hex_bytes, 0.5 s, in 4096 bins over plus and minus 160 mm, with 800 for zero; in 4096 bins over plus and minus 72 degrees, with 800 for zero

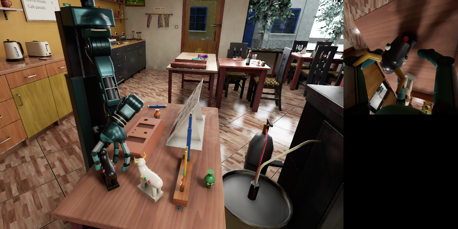R -211 485 559, -5 93 -36, 81 25 53, 87, tips 0 -53 152, 44 25 152, -44 26 152. Base. Camera 558, 1 44 90, 100 -3 0

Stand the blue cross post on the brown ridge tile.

6A991742D7F07DC720697800800800800800800800800800800800800
